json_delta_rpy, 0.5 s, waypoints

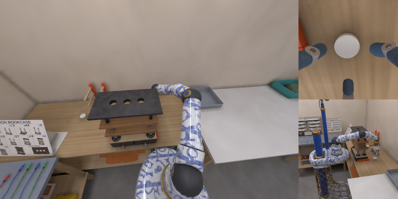R 630 40 855, 3 4 -100, 80 -61 0, 68, tips 0 -42 146, 37 21 146, -37 21 147. Base. Head -6 46. Camera 21 143 1607, 69 -7 -72, -10 -99 0

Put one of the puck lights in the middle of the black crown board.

{"arm": {"position": {"x": -0.5, "y": 2.6, "z": -55.7}, "rotation": {"roll": -0.8, "pitch": 0.8, "yaw": 0.1}, "thumb": {"thumb_x": 0.0, "thumb_y": -0.4, "thumb_z": 0.3}, "index": {"index_x": 0.4, "index_y": 0.2, "index_z": -0.1}, "middle": {"middle_x": 0.1, "middle_y": -0.1, "middle_z": -0.6}}, "base": {"forward": 0.0, "left": -0.1, "turn_left": 0.0}}
